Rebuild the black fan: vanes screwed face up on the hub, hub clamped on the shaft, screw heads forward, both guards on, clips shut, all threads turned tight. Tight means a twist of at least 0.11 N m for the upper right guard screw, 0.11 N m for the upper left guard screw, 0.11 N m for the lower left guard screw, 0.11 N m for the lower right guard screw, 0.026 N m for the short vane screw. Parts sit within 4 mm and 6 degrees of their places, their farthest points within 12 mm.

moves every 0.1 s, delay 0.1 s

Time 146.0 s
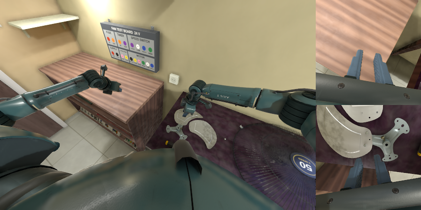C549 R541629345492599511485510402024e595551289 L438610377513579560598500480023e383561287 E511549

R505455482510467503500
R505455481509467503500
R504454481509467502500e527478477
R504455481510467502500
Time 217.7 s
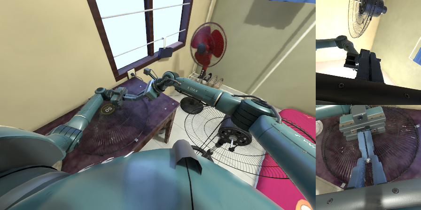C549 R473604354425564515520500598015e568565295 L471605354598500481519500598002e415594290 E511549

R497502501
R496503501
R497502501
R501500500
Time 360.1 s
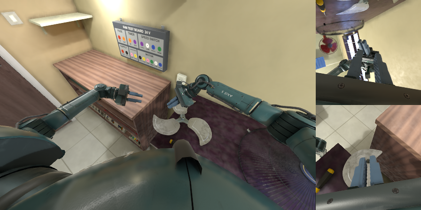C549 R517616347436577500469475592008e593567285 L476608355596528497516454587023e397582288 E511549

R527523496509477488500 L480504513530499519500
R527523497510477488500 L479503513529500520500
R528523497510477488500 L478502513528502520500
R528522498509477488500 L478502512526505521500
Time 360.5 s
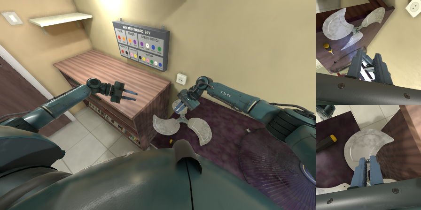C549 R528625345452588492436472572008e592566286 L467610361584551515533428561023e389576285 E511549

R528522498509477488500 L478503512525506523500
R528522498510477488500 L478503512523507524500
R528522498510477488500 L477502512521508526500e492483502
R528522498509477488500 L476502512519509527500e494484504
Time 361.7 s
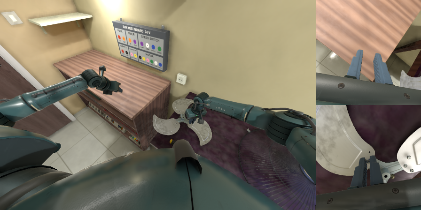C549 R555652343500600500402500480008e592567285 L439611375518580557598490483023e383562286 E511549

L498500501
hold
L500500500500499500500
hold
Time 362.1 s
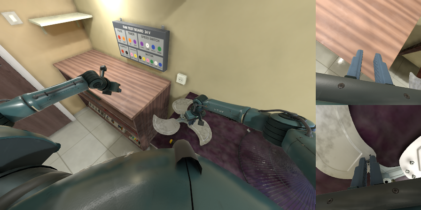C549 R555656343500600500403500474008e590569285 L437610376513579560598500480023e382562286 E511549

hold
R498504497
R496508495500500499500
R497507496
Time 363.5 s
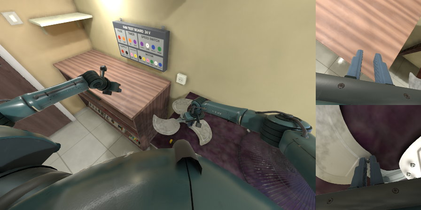C549 R554659343501600500401501487008e589571285 L437610376512579561598500480023e383562286 E511549

R501503500500557500500
R500503500500556500500
R500503500500553500500
R500503500500534500500
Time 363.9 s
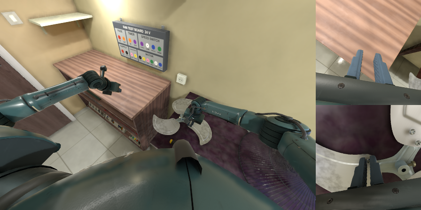C549 R554659343501600500421501561008e589572285 L437610376512579561598500480023e383562286 E511549

hold
R500503500500503500500
hold
hold
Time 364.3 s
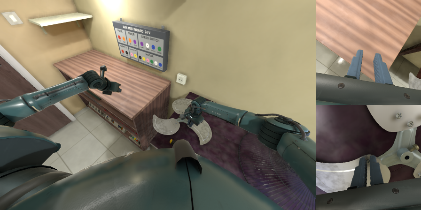C549 R554659343501600500443501582008e589573284 L437610376512579561598500480023e383562286 E511549

R500500500
R500498500
hold
R500498500
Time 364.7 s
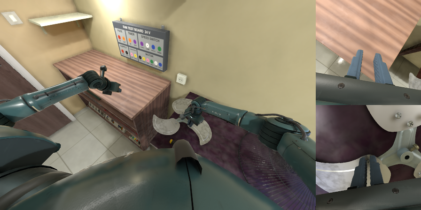C549 R554658342501600500443501582008e589573284 L437610376512579561598500480023e382562286 E511549

hold
hold
hold
R501499500500488500500
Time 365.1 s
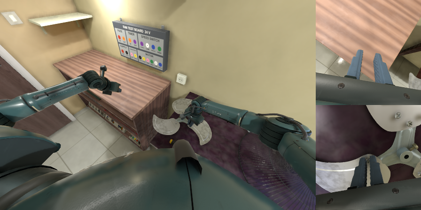C549 R554658342501600500443501582008e589573284 L437610376512579561598500480023e382562286 E511549

R501498500500474500500
R500497500500460500500
R500497500500452500500
R500497500500448500500
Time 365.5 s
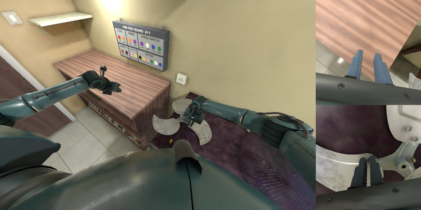C549 R554657342501600500414501551008e590571284 L437610376512579561598500480023e382562286 E511549

R500497500500448500500
R500497500500456500500
R500498500500467500500
R500498500500481500500
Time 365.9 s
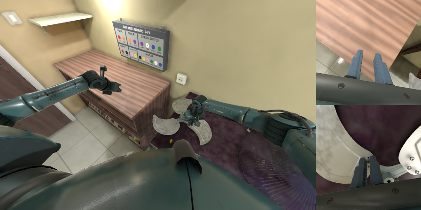C549 R554656342501600500401501486008e590569285 L437610376512579561598500480023e382562286 E511549

hold
R500500500
hold
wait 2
R502505500
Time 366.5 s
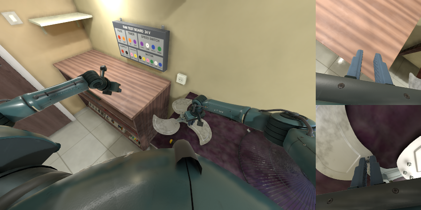C549 R554655342501600500403501475008e591569285 L437610376512579561598500480023e382562286 E511549

R503509499
R503507499
hold
hold
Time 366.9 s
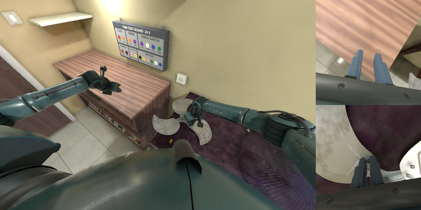C549 R555658342501600500403501475008e590570285 L437610376512579561598500480023e382562286 E511549

hold
R500501500
R500502500
R500503500
R500503500
hold
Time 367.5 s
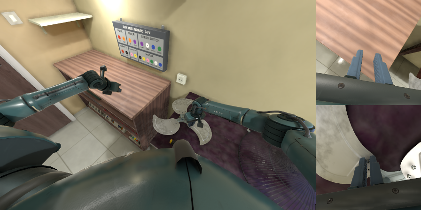C549 R555658342501600500403501475008e590570285 L437610376512579561598500480023e382562286 E511549

R500500500
hold
hold
hold
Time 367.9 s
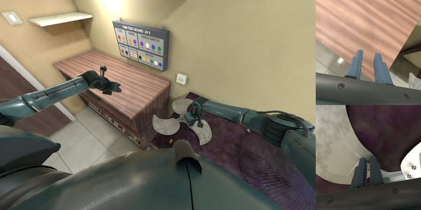C549 R555659342501600500403501475008e590570285 L437610376512579561598500480023e382562286 E511549

hold
hold
R499499500499500501500
R499497499
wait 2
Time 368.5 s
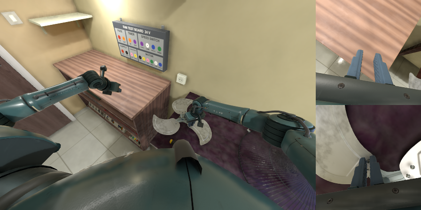C549 R555658342500600499403500475008e590570285 L437610376512579561598500480023e382562286 E511549

hold
R498499501
R496499501
hold
hold
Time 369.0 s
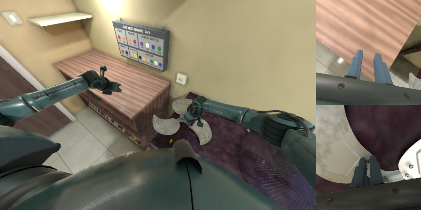C549 R554658342500600499403500475008e590570285 L437610376512579561598500480023e382562286 E511549

hold
R500501501
R501503502
R500504502
R500503501500503500500
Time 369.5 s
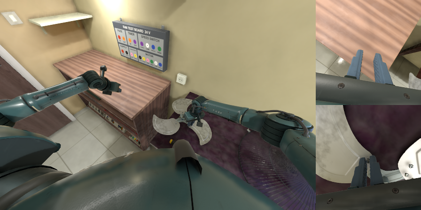C549 R554658343500600499403500475008e589570286 L437610376512579561598500480023e382562286 E511549

R499502500500522500500
R499501500500543500500
R500500500500553500500
R501499501500555500500
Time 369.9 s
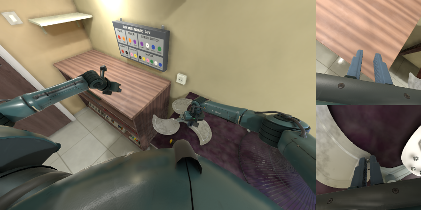C549 R554659343500600499400500496008e588571285 L437610376512579561598500480023e382562286 E511549

R501499500499556500500
R500500500499552499500
R499500500500534499500
hold
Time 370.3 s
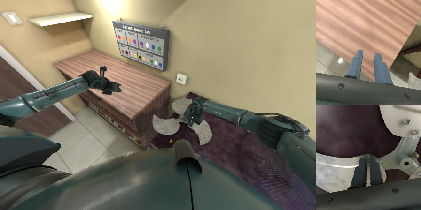C549 R554659343500600499434501575008e588573285 L437610376512579561598500480023e382562286 E511549

R500499500500502500500
hold
R500500500500504500500
R500501501500522500500
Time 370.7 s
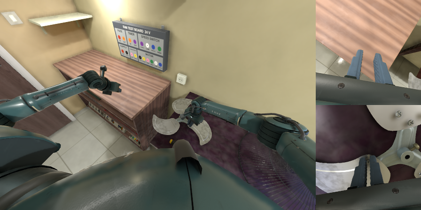C549 R554659343500600499443501582008e588573284 L437610376512579561598500480023e382562286 E511549

R500501501500542500500
R500501501500552500500
R500502500500554500500
R500502500499555499500
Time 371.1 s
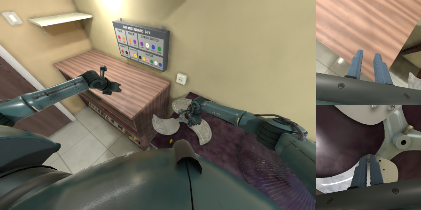C549 R554659343500600499480501598008e588574284 L437610376512579561598500480023e382562286 E511549

R500502500499555499500
R500502500500554500500
R500502499500554500500
R500502499499555500500
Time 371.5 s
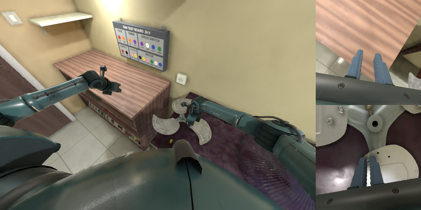C549 R554659343500600500563500577008e588576283 L437610376512579561598500480023e383562286 E511549

R500502499499555500500
R500501500499555499500
R501501500499555499500
R500501500500554500500
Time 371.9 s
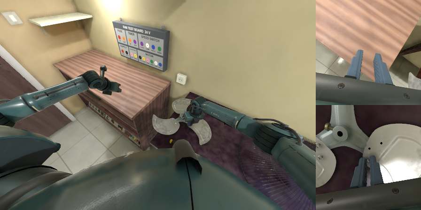C549 R554659343500600499600500508008e587578282 L437610376512579561598500480023e382562286 E511549

R500501499500554500500
R500501499500555500500
R500501499499554500500
R501501500499554500500
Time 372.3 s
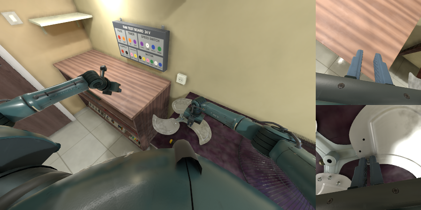C549 R554659343500600500575500434008e587580281 L437610376512579561598500480023e382562286 E511549

R501501500499555500500
R500501500500555499500
R500501500500554499500
R499501500500554500500
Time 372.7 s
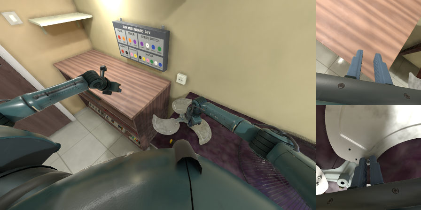C549 R554659343500600499506499400008e586583279 L437610376512579561598500480023e382562286 E511549

R500501500499551500500
R500501500500533500500
hold
hold
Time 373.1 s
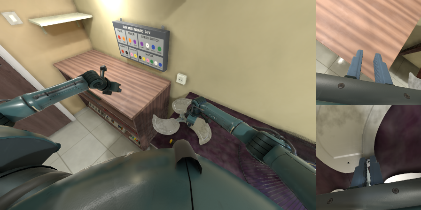C549 R554659343501600499443500418008e584585278 L437610376512579561598500480023e383562286 E511549

hold
R499501499500500500505
hold
hold
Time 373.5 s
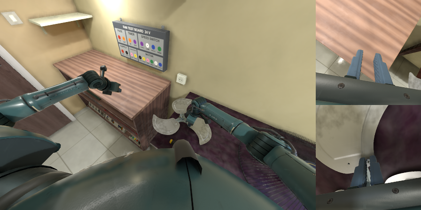C549 R554660343501600500441500419012e585585278 L437610376512579561598500480023e382562286 E511549

hold
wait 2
R501485500500499501511
R500469499500496501500e513495497
R499456497504486501500e522491494
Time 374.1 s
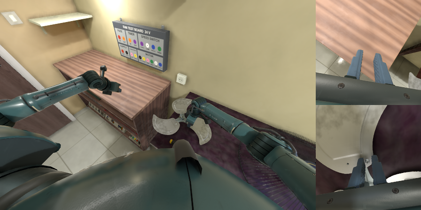C549 R554658343500600500442500419019e586585277 L437610376512579561598500480023e383562286 E511549

R499451494508474500500
R500447491510467497500
R498448488511465495500
R497448487512465495500
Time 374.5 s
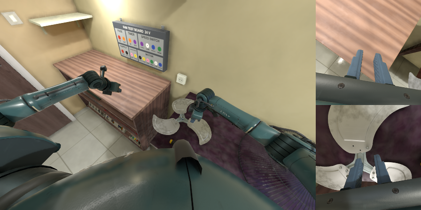C549 R554638341500600510470509405024e597580274 L437611376512579561598500480023e382562286 E511549

R497448487512464495500
R497448487512465494500
R497448486512464494500
R496448487512465495500
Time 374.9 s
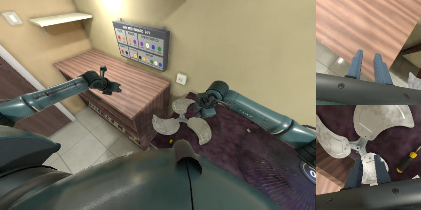C549 R553615335499596527522527406024e608571270 L437611376512579561598500480023e382562286 E511549

R496447487513465495500
R496448487513465495500
R496448486512464494500
R495447486512464494500
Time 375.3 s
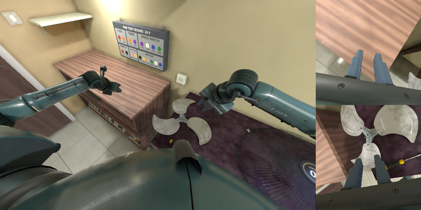C549 R551593329488590541567538436024e617561265 L437611376512579561598500480023e383562286 E511549

R495449486512466494500e515474488
R496458488510472496500
R497468491507478497500
R498483495504488498500
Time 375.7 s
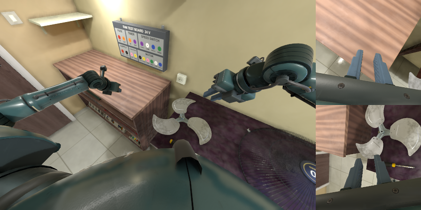C549 R549572324474584547591538482024e623550260 L437610376512579561598500480023e382562286 E511549

hold
R500500500
hold
hold
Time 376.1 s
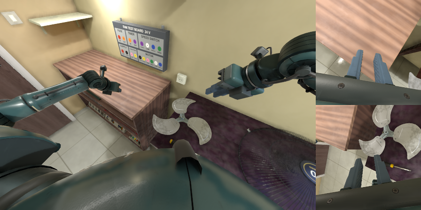C549 R549567322471583547593537493024e624549259 L437610376512579561598500480023e382562286 E511549

B500499496
B500496488
B500493479
B499491470
B499488461
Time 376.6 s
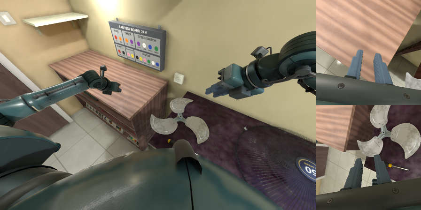C549 R549567322471583547593537493024e625549258 L437610376512579561598500480023e384562287 E512549

B499486453
B499484446
B499482440
B499479434
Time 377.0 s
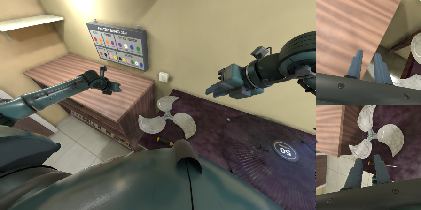C549 R549567322471583547593537493024e626549257 L437610376512579560598500480023e385562288 E511549

B498478429
B498477425
B497476421
R500500500500499500500 B497475418
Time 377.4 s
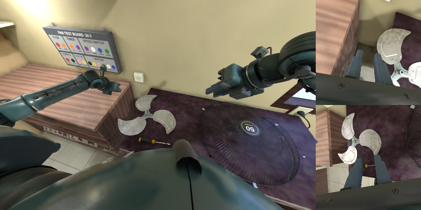C549 R549567322471583547593537493024e624549259 L437610376512579560598500480023e382562286 E511549

B497474415
B498474415
B498474416
B498475418
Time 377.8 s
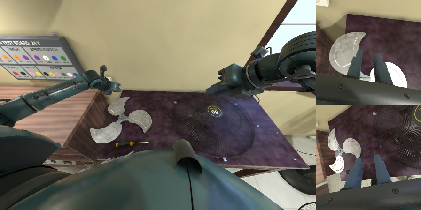C549 R549567322470583547593537493024e624549259 L437610376512579560598500480023e382562286 E511549

B497476420
B497477423
B498478427
B499479432
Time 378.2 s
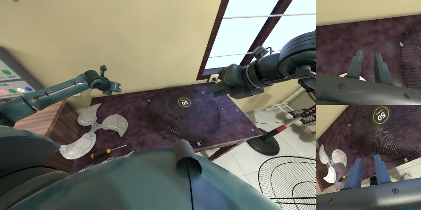C549 R549567322470583547593537493024e624549259 L437610376512579560598500480023e382562286 E511549

B499481436
B499483443
B499485451
B499487459
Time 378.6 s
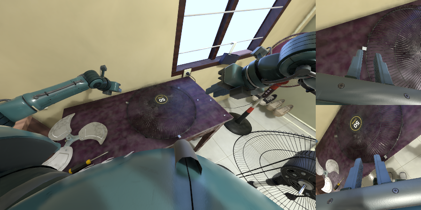C549 R549567322470583547593537493024e625549257 L437610376512579560598500480023e384562288 E511549

B499489466
B499492475
B500495483
B500498492
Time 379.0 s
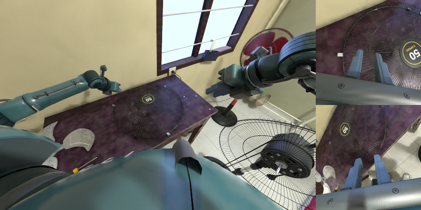C549 R549567322470583547593537493024e624549259 L437610376512579561598500481023e382562286 E511549

B502499492
B506499483
B511497467
B515495452
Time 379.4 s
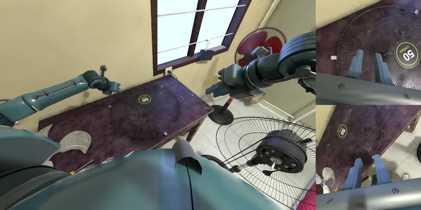C549 R549567322470583547593537493024e625549260 L437610377512579561598500480023e383562286 E512549

B518494440
B521493432
B522492427
B523492426
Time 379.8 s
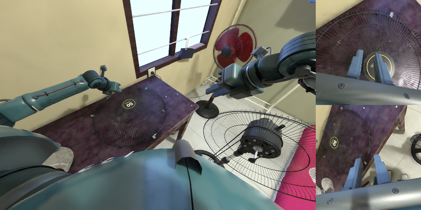C549 R549567322470583547593537493024e626549257 L437610376512579561598500480023e385562290 E511549

B522493428
B520494436
B516495445
B512496458
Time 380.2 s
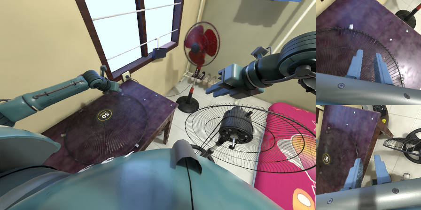C549 R549567322470583547593537493024e624549259 L437610376512579560598500480023e382562286 E511549

B508497472
B504499488
hold
hold
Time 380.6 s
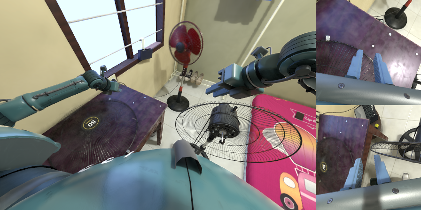C549 R549567322470583547593537493024e624549259 L437610376512579560598500481023e382562286 E511549

hold
hold
hold
hold
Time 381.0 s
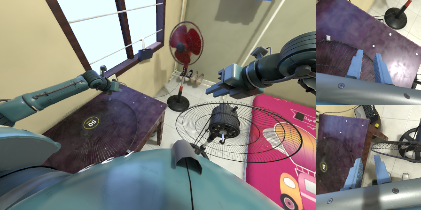C549 R549567322470583547593537493024e624549259 L437610376512579561598500480023e382562286 E511549

R499499500503493500500 L513507502500502500500
R498499500506486500500 L528514505500505500500
R498500500510479499500 L543522508501507500500
R497499500513474499500 L552526509501508500500
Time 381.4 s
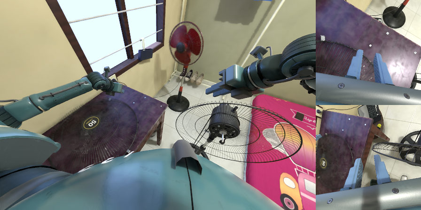C549 R548567322466581547593537504024e625550257 L443613377514579560597500477023e386565288 E511549

R496498499513471499500 L557529509501509500500
R496498499513470499500 L558529509501510500500
R497498499514470499500 L557530509501510499500
R497499498514470499500 L557529509501509499500
